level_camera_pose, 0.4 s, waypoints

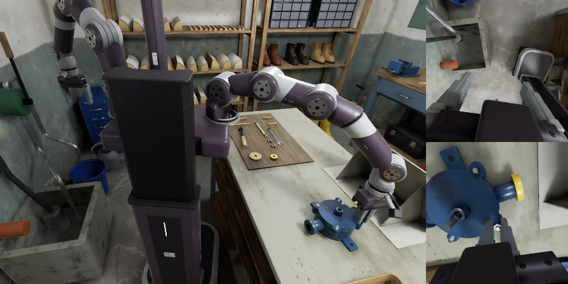R 514 634 486, 0 100 -1, 99 0 17, 15. L -626 453 995, 0 100 0, 100 0 -8, 94. Base. Camera 716, 1 56 83, 100 -2 0
R629659372500600499599500517015 L344613499500600500600500492094 B500500500

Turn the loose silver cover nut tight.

R629659372500600499572499431000
